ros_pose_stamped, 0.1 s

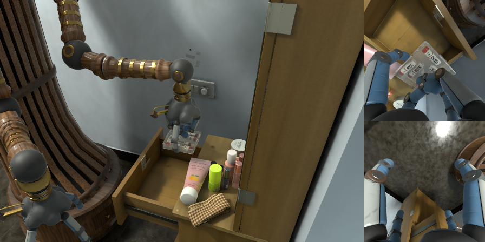R 455 -491 119, 0 0 -100, 0 100 0, 195, tips 0 -110 179, 109 0 179, 0 109 179, -109 0 179. L 687 -24 195, 1 0 -100, -100 -4 -1, 0, tips 0 -15 155, 64 0 179, 0 24 113, -64 0 179. Camera 986 -852 911, -28 76 -59, 94 34 0
right_pose: {position: {x: 0.4547, y: -0.4910, z: 0.1186}, orientation: {x: 0.000, y: -1.000, z: -0.001, w: 0.001}}
right_gripper: {position: 0.1954}
right_thumb: {thumb_x: 0.0000, thumb_y: -0.1096, thumb_z: 0.1789}
right_index: {index_x: 0.1094, index_y: 0.0000, index_z: 0.1790}
right_middle: {middle_x: 0.0000, middle_y: 0.1094, middle_z: 0.1790}
right_ring: {ring_x: -0.1094, ring_y: 0.0000, ring_z: 0.1790}
left_pose: {position: {x: 0.6868, y: -0.0240, z: 0.1952}, orientation: {x: -0.720, y: 0.694, z: -0.003, w: 0.002}}
left_gripper: {position: 0.0000}
left_thumb: {thumb_x: 0.0000, thumb_y: -0.0154, thumb_z: 0.1553}
left_index: {index_x: 0.0643, index_y: 0.0000, index_z: 0.1795}
left_middle: {middle_x: 0.0000, middle_y: 0.0244, middle_z: 0.1125}
left_ring: {ring_x: -0.0643, ring_y: 0.0000, ring_z: 0.1794}

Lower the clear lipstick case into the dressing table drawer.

right_pose: {position: {x: 0.4551, y: -0.4910, z: 0.1184}, orientation: {x: 0.000, y: -1.000, z: 0.000, w: 0.000}}
left_pose: {position: {x: 0.6618, y: -0.0537, z: 0.1743}, orientation: {x: -0.705, y: 0.709, z: 0.000, w: -0.002}}
left_thumb: {thumb_x: 0.0000, thumb_y: -0.0256, thumb_z: 0.1439}
left_index: {index_x: 0.0515, index_y: 0.0000, index_z: 0.1776}
left_middle: {middle_x: 0.0000, middle_y: 0.0253, middle_z: 0.1137}
left_ring: {ring_x: -0.0520, ring_y: 0.0000, ring_z: 0.1779}
